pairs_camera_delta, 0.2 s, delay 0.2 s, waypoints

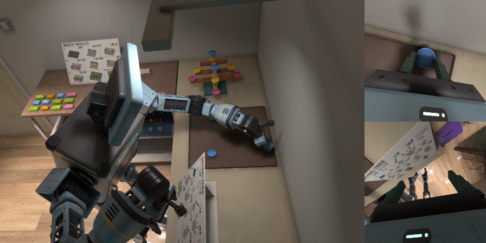R -54 303 909, 13 65 75, -39 73 -56, 110. L 446 120 1444, 61 52 60, -2 77 -64, 47. Base. Camera 1274, -12 -65 -75

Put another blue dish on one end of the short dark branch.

R: position x=+0 y=+0 z=+0 rotation rx=+0.0 ry=+0.0 rz=+0.0 | L: position x=-16 y=-48 z=+1 rotation rx=-0.5 ry=-4.1 rz=-4.1 grip=-8 | base forward=-1 left=+0 turn_left=+0.0
